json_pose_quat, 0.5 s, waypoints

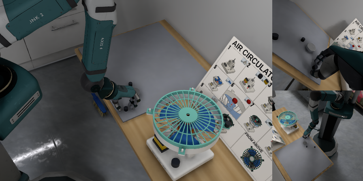R 369 -231 27, 0 0 -100, 78 -63 1, 28, tips 15 25 124, 21 68 125, 4 69 125. Base. Camera -249 -594 926, 59 30 -75, 45 -89 -1
{"arm": {"position": [0.369, -0.231, 0.027], "rotation": [0.003, 0.903, 0.431, 0.001], "gripper": 0.028, "thumb": [0.015, 0.025, 0.124], "index": [0.021, 0.068, 0.125], "middle": [0.004, 0.069, 0.125]}, "base": [0.000, 0.000, 0.000]}

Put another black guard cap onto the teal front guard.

{"arm": {"position": [0.369, -0.231, 0.025], "gripper": 0.023, "thumb": [0.015, 0.030, 0.124], "index": [0.021, 0.063, 0.125], "middle": [0.004, 0.064, 0.125]}}
